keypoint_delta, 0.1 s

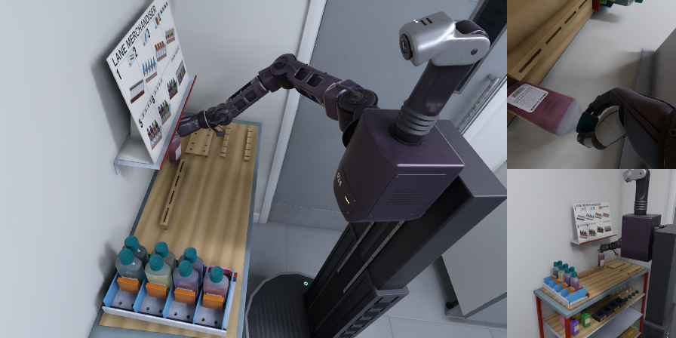R -202 779 887, -73 47 50, -57 0 -82, 28, tips 13 17 105, 20 58 106, 5 58 105, -8 34 49, -18 33 44. Base. Camera 954, 9 73 68, 99 -12 0

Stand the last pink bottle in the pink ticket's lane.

R500490503491500487507500512t501518496i499491498m500492497r500501499l500501499 B500500500
